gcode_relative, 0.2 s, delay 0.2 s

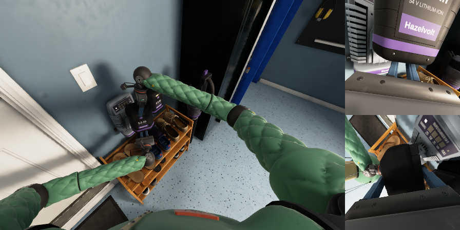R 701 148 517, -8 27 -96, 96 28 0, 97. L 688 149 322, 98 16 9, 16 -99 0, 20. Camera 144 -3 1085, 65 -6 -76, -8 -100 0

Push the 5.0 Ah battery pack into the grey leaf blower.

T1 G91 G1 X-3.4 Y-17.7 Z3.4 A0.0 B0.1 C-6.5 S87.0
T2 G91 G1 X-3.5 Y-17.5 Z3.4 A0.0 B0.0 C-1.1 S19.8
